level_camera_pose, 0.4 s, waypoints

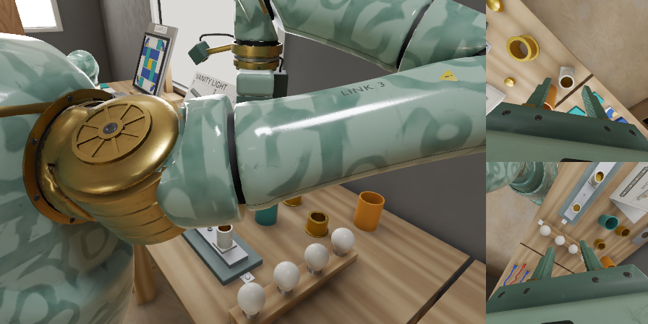R 21 208 445, 0 100 1, 6 -1 100, 48. L -472 407 950, 0 100 1, -92 0 39, 60. Base. Camera 1298, 1 48 88, 100 -2 0
R505552361500600501506499600048 L382602488500600501408500539060 B500500500

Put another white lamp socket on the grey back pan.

R505552361500600501505499600048 L382615488500600501408500539060
